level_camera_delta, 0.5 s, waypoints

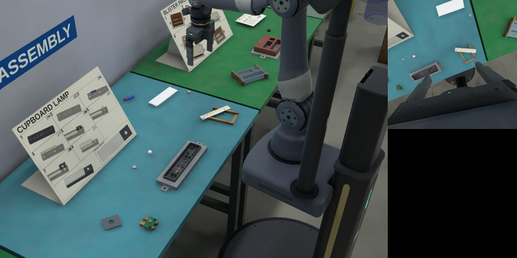R 24 891 1522, 0 100 0, 58 0 82, 110. Base. Camera 1204, 0 63 78, 100 0 0

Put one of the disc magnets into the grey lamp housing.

R500500500500500500500 B576509582
